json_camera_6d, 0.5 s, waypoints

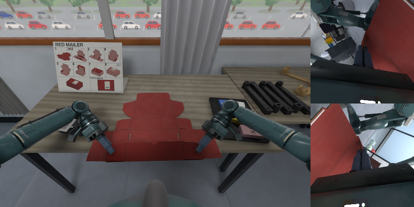R 175 182 552, -64 76 -4, 0 -6 -100, 2. L -174 185 547, 64 77 -4, -1 6 100, 2. Base. Head 0 41. Camera 534, 0 -75 -66
{"right": {"position": [0.175, 0.182, 0.552], "rotation": [0.765, 0.643, -0.041, -0.004, -0.059, -0.998], "gripper": 0.002}, "left": {"position": [-0.174, 0.185, 0.547], "rotation": [-0.767, 0.640, -0.049, -0.010, 0.065, 0.998], "gripper": 0.002}, "base": [0.000, 0.000, 0.000], "head": [0.001, 0.721]}

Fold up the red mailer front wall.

{"right": {"position": [0.172, 0.187, 0.527], "rotation": [0.770, 0.565, 0.297, -0.002, 0.467, -0.884], "gripper": 0.000}, "left": {"position": [-0.169, 0.193, 0.521], "rotation": [-0.774, 0.569, 0.278, -0.007, -0.448, 0.894], "gripper": 0.000}, "base": [0.000, 0.000, 0.000], "head": [-0.002, 0.721]}
